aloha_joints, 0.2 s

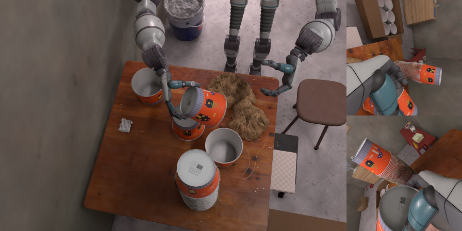R joints 46 45 -26 96 75 -51 75, 789 -218 331, 13 94 -33, 84 -28 -46, 119, tips 10 -17 148, 30 132 148, 5 133 148. L joints 29 21 -11 123 38 -58 124, 705 81 417, 49 -86 12, -66 -28 70, 95, tips 21 28 143, 30 -87 155, 6 -87 155. Torso joints 526. Camera 1406 -38 1619, -38 -17 -91, -20 98 -10
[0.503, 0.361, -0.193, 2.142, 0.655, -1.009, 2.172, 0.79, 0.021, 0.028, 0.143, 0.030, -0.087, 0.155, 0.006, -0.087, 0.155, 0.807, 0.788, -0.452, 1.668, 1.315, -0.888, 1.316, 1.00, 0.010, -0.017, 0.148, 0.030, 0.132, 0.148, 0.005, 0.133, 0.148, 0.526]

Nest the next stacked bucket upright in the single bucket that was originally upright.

[0.516, 0.315, -0.227, 2.141, 0.595, -1.024, 2.188, 0.73, 0.021, 0.019, 0.149, 0.030, -0.087, 0.155, 0.006, -0.086, 0.155, 0.772, 0.735, -0.392, 1.599, 1.511, -0.855, 1.175, 0.95, 0.010, -0.014, 0.149, 0.030, 0.128, 0.149, 0.005, 0.131, 0.148, 0.526]
